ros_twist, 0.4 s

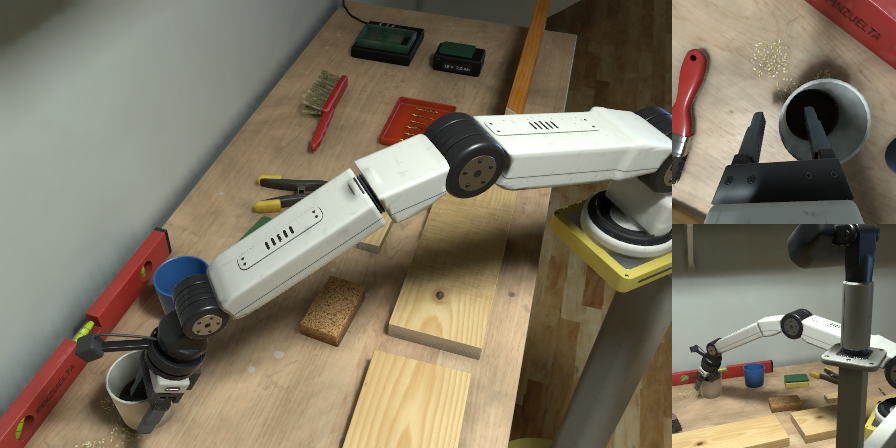R 830 -69 59, 49 -9 -87, -9 -100 5, 45. Camera 820 470 805, -33 -67 -67, -90 44 0

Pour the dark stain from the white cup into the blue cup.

twist: {linear: {x: 0.000, y: 0.000, z: -0.001}, angular: {x: 0.00, y: 0.00, z: 0.00}}
gripper: {position: 0.009}
